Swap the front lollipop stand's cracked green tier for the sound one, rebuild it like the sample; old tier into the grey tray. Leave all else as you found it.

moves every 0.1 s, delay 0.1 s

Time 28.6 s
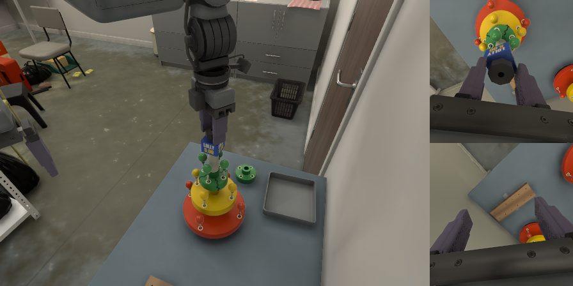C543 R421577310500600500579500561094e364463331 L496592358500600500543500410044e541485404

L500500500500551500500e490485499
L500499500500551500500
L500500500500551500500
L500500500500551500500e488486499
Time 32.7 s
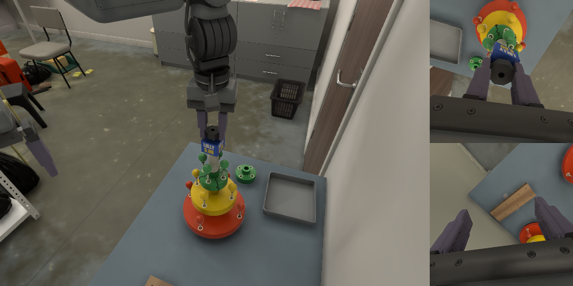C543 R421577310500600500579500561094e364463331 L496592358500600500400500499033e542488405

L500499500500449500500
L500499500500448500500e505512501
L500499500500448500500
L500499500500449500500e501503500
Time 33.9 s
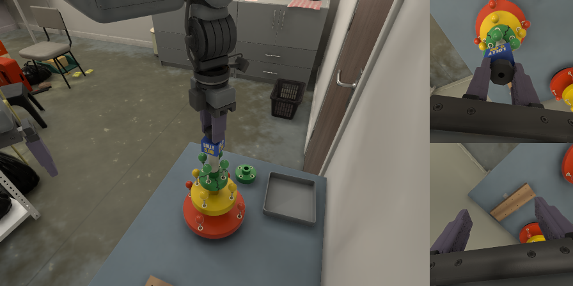C543 R421577310500600500579500561094e364463331 L496592358500600500564500423033e545495405

L500499500500448500500e500500500
L500499499500449500500e498497499
L500499499500449500500
L500499499500452500500
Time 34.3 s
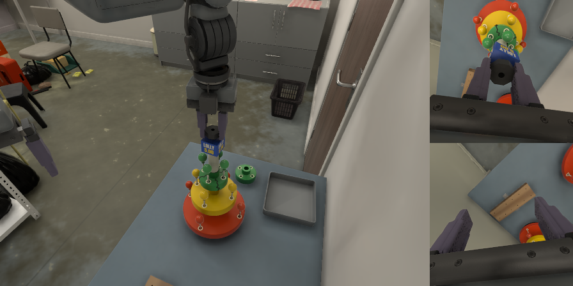C543 R421577310500600500579500561094e364463331 L496592358500600500600500491033e544494405

L500499500500470500500e501505500
hold
hold
L500499499500500500500
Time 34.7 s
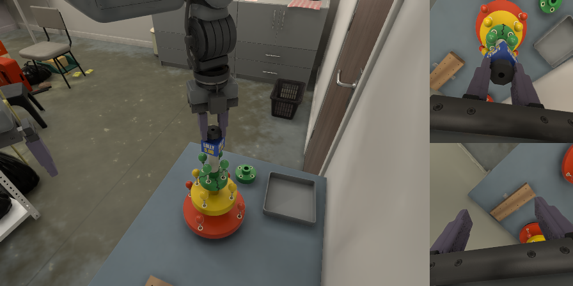C543 R421577310500600500579500561094e364463331 L496592358500600500596500527033e545496405

L500499499500500500511
hold
hold
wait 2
L500500501
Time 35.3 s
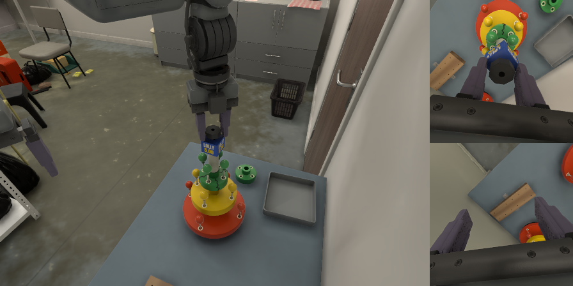C543 R421577310500600500579500561094e364463331 L496592358500600500596500527044e545496405

L500500501500503500500
L500500500500521500500
L500500500500541500500
L500500500500550500500e495487499
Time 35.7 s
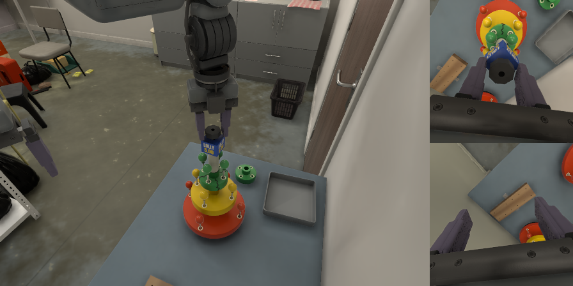C543 R421577310500600500579500561094e364463331 L496592358500600500599500514044e545495405

L500500500500551500500
L500500500500551500500
L500500500500551500500e493485499
L500500500500552500500
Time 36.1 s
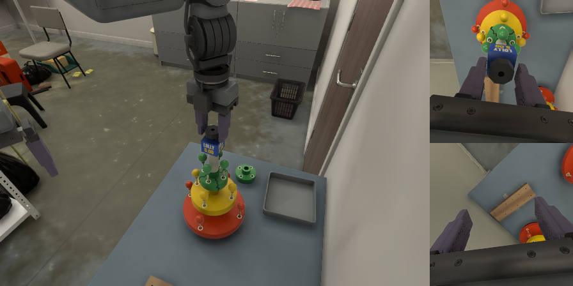C543 R421577310500600500579500561094e364463331 L496592358500600500581500441044e543490405

L500500500500552500500
L500500501500551500500e491485499
L500500500500551500500
L500500500500551500500
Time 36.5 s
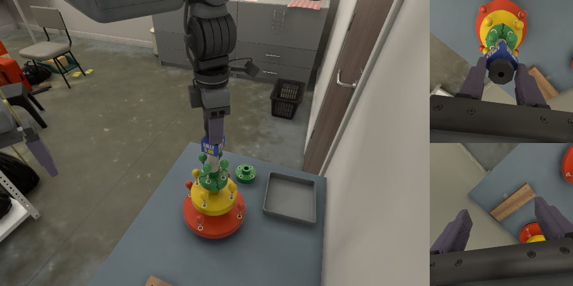C543 R421577310500600500579500561094e364463331 L496592358500600500515500401044e539483404

L500500500500551500500e489485499
L500500500500552500500
L500500500500551500500
L500500500500551500500e487486499
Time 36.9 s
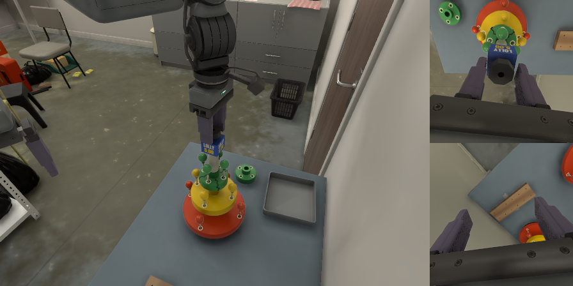C543 R421577310500600500579500561094e364463331 L496592358500600500440500420044e535477404

L500500500500551500500
L500500500500551500500e494494500
L500500500500552500500e498498500
L501500500500551500500e501500500
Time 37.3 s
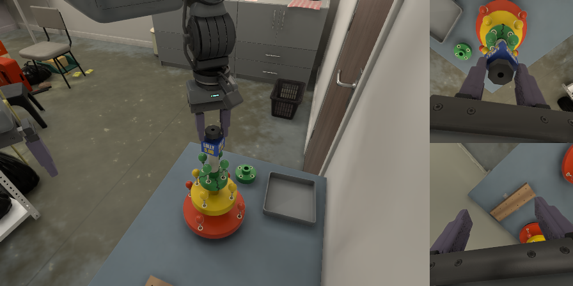C543 R421577310500600500579500561094e364463331 L496592358500600500401500485044e530472404

L500500500500551500500
L500500500500551500500e499499500
L500500500500551500500e503502501
L500500500500552500500e501500501
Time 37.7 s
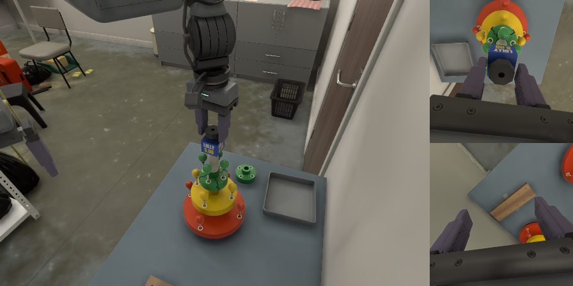C543 R421577310500600500579500561094e364463331 L496592358500600500426500567044e530472404

L500500500500552500500e500500500
L500500500500551500500e500500500
L500500499500551500500e501500500
L500500500500552500500e501501500
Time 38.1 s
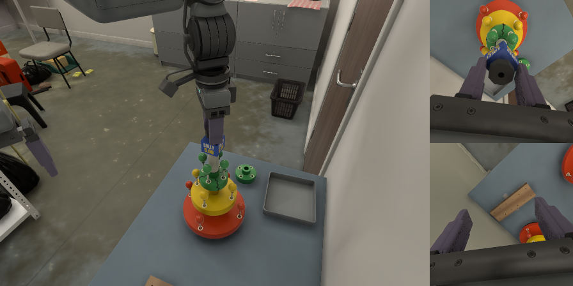C543 R421577310500600500579500561094e364463331 L496592358500600500485500599044e530472404

L500500500501548500500e500500500
L500500500501529500500
L500500500500510500500
L500500500
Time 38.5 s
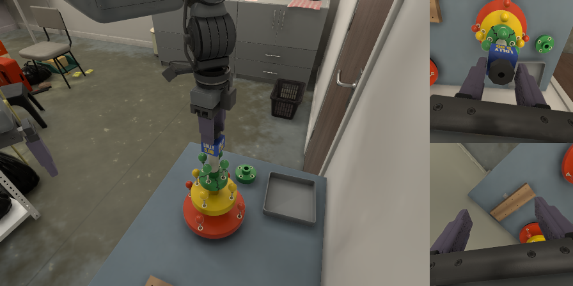C543 R421577310500600500579500561094e364463331 L496592358500600500549500587044e529472403

hold
L500500500500499500482
hold
L500500500500500500500
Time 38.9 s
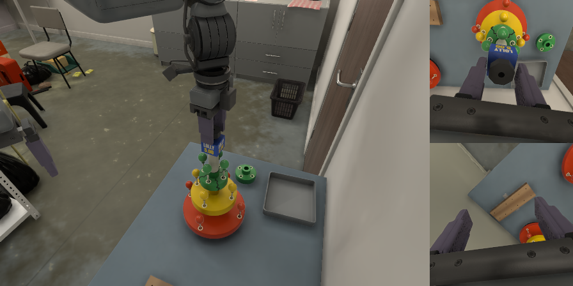C543 R421577310500600500579500561094e364463331 L496592358500600500549500587044e529472404

hold
hold
hold
L500500500500497500500
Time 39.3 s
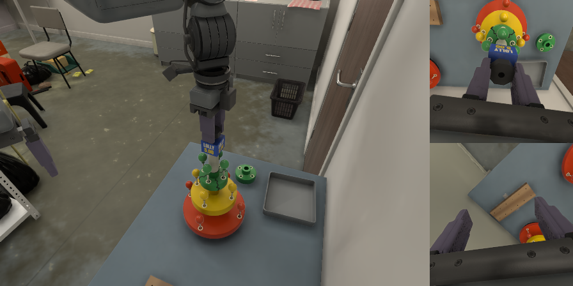C543 R421577310500600500579500561094e364463331 L496592358500600500549500587033e529472404

L500500500500478500500
L500499500500459500500
L500499500500450500500
L500499500500449500500
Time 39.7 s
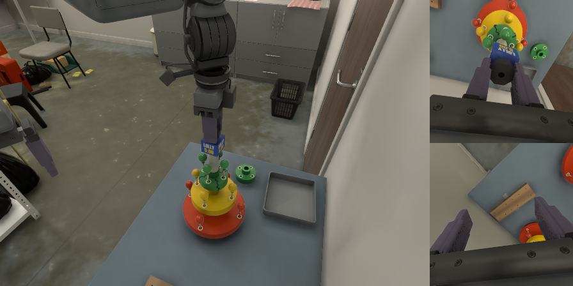C543 R421577310500600500579500561094e364463331 L496592358500600500518500598033e532474404

L500499500500449500500
L500499500500449500500
L500499499500448500500e509512501
L500499499500448500500
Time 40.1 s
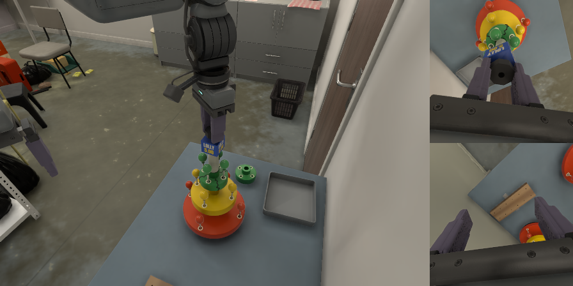C543 R421577310500600500579500561094e364463331 L496592358500600500444500583033e538481404

L500499499500449500500
L500499499500449500500
L500499499500449500500
L500499499500449500500e505510501
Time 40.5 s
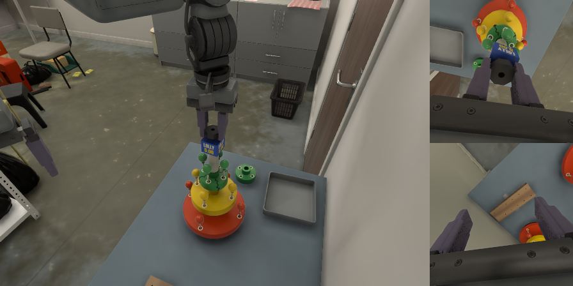C543 R421577310500600500579500561094e364463331 L496592358500600500402500518033e542487405

L500499499500449499500
L500498499500448499500
L500498499500448500500e504509501
L500498499500449500500e500500500
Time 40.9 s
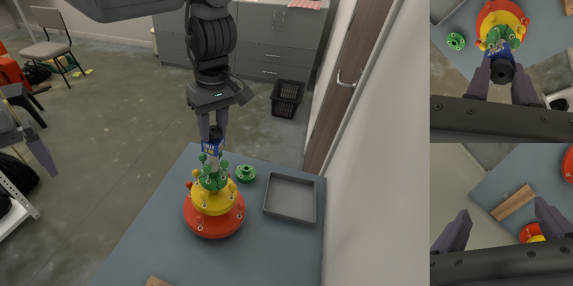C543 R421577310500600500579500561094e364463331 L496592358500600500424500436033e545494405

L500498499500449500500
L500498500500448500500e499498500
L500498500500448500500
L500498500500449500500e498498499
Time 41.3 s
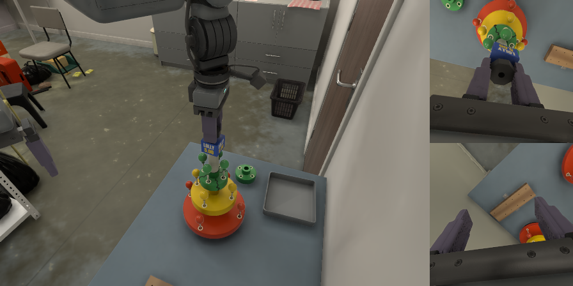C543 R421577310500600500579500561094e364463331 L496592358500600500482500402033e545494405

L500498500500449500500e499496500
L500498500500449500500e500500500
L500498500500449500500e499498500
L500498500500448500500
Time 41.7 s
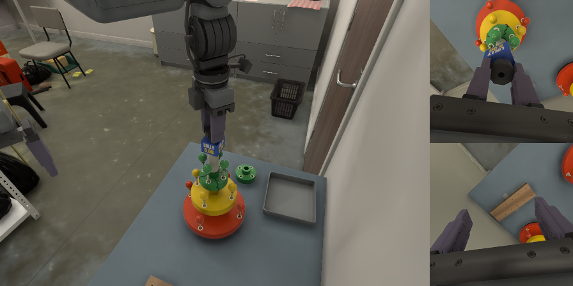C543 R421577310500600500579500561094e364463331 L496592358500600500556500417033e545494405

L500498500501448500500e498497499
L500500500501449500500
L500500500500449500500e503506501
L500501501499452500500
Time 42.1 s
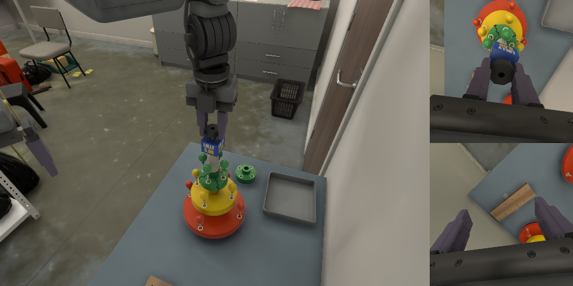C543 R421577310500600500579500561094e364463331 L496591358500600500600500491033e545495405

L501499500500470500500
hold
L500500500500499500500
hold
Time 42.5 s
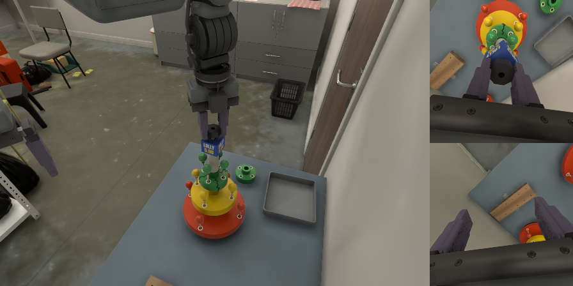C543 R421577310500600500579500561094e364463331 L496591358500600500596500527033e546497406

L500498500
L499487500e497482501
L498477501e496472503
L493477505500501500500e497478503
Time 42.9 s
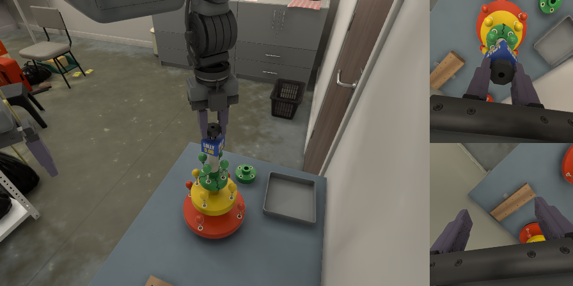C543 R421577310500600500579500561094e364463331 L496589358500600500596500527033e545494406

L486485511
L477500516500503500500
L470516520500504500500
L470531521500504500500
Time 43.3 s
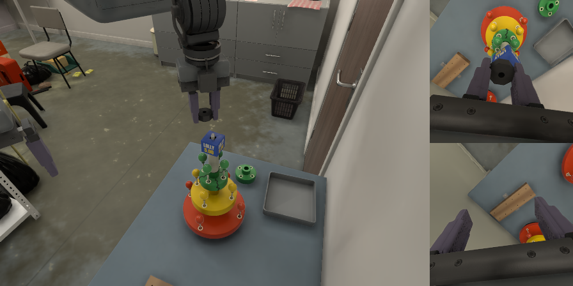C543 R421577310500600500579500561094e364463331 L490583362500600500597500525033e543488406

L474540519500505500500e486524486
L479545515500505500500e487531487
L482548512500504501500e490537490
L484550511500504501500
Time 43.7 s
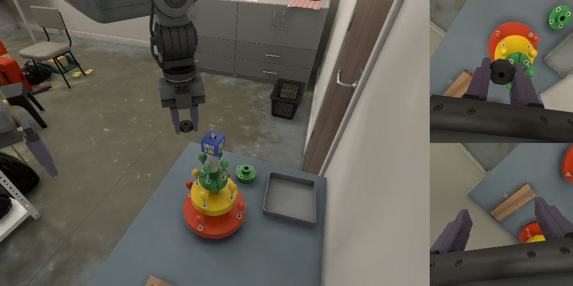C543 R421577310500600500579500561094e364463331 L478599370501600500598499518033e538499400

L485549511500504500500
L485548511500504500500e487539496
L485549510500504500500e487547500
L485550510499504500500e490555507
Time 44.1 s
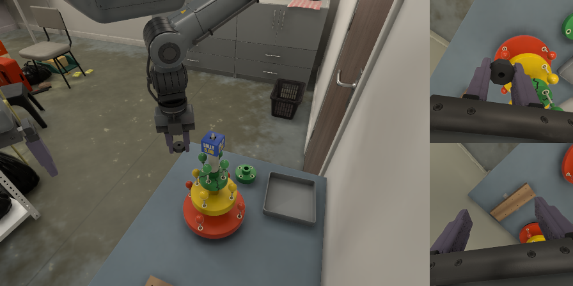C543 R421577310500600500579500561094e364463331 L471624376500600501599500511033e530522397

L485550511499504500500e490556512
L486549511500504500500e487553514
L485549510500504500500e485549516
L487547509499503500500e484542516
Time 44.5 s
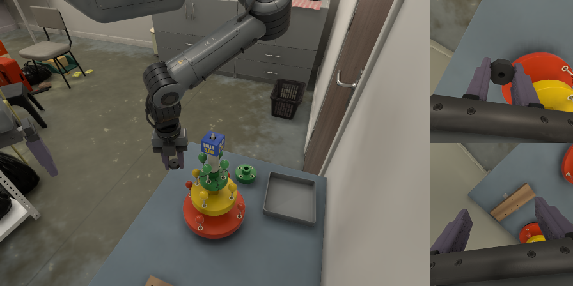C543 R421577310500600500579500561094e364463331 L465644380500600501600500506033e526540401

L490545508499503500500e485536517
L494542505e486531517
L497537503
L499528501
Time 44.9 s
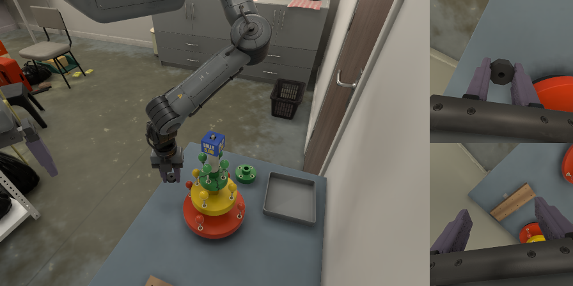C543 R421577310500600500579500561094e364463331 L460666383500600500600500502033e518559409

L499520500
L499514500
L500509500
L501504500e499505504
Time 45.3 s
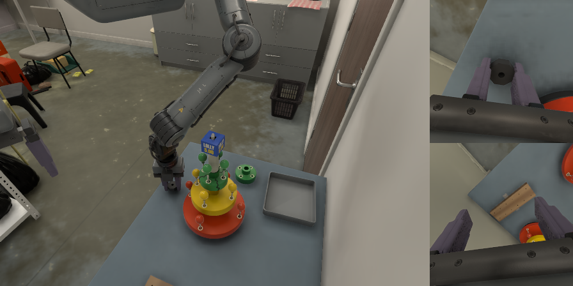C543 R421577310500600500579500561094e364463331 L460674383500600500600500502033e515562411

hold
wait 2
L500500500500500500524
L500500500
hold
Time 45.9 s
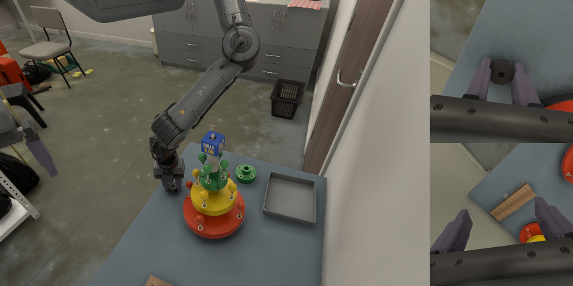C543 R421577310500600500579500561094e364463331 L460675383500600500600500502033e515563412

hold
hold
hold
hold
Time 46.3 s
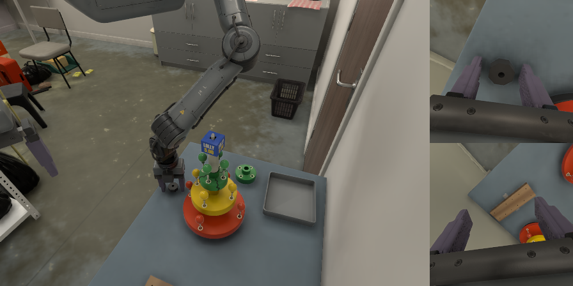C543 R421577310500600500579500561094e364463331 L460675383500600500600500502057e515563412

hold
L500498500
L500487500
L501474499500501500500
L506461498500502500500
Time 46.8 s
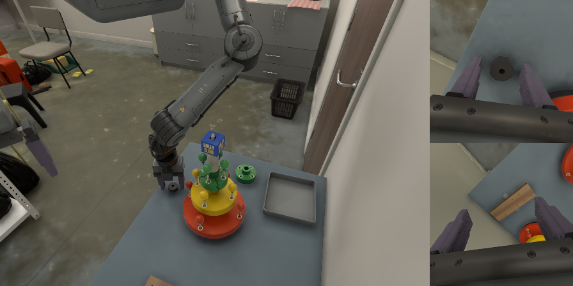C543 R421577310500600500579500561094e364463331 L460669383500600500600500501057e518561411

L512453497500503500500e525477491
L518451496501505500500e527472491
L523452495501507500500e528471494
L525452494500508500500e528470496
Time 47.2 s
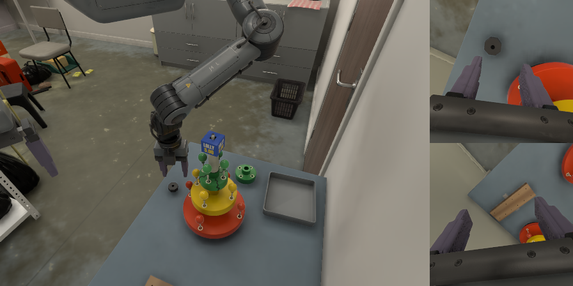C543 R421577310500600500579500561094e364463331 L466651382500600500600500495057e526553408

L525453494500508500500e526463494
L525453494501507500500e523448489
L526452494501507500500e521444491
L526452494501508500500e521446497
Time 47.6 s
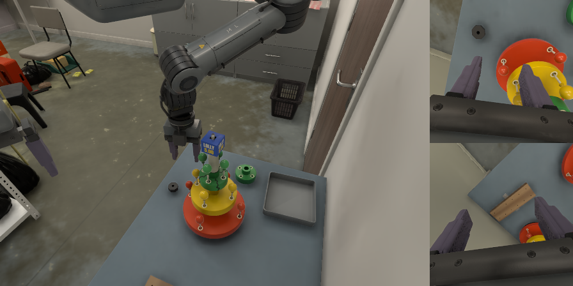C543 R421577310500600500579500561094e364463331 L477630379500600499599500484057e538536406

L525453495501508500500e518449501
L525453494500507499500e516452505
Re501499500 L524453492500507500500e514449508
L523454487501508500500e511451509
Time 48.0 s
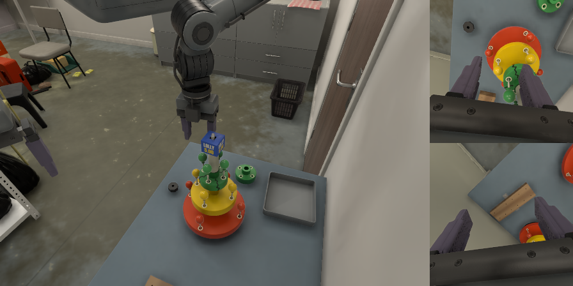C543 R421577310500600500579500561094e364463331 L489606376500600500596500471057e549507407

L521456481501509500500e504454508
L515464471500509500500e495461502
L508474464500509500500e488475495
L502486467500507500500e485486491
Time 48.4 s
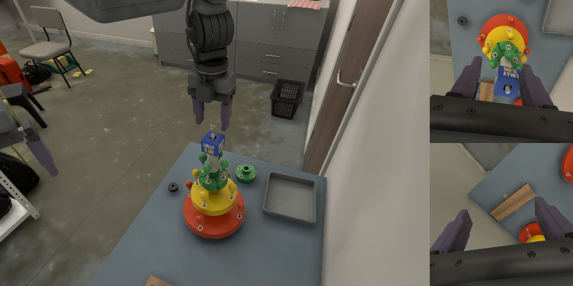C543 R421577310500600500579500561094e364463331 L496591367500600500591500459057e549493409

L499495476500504500500e487495491
L499499488
hold
L500500500
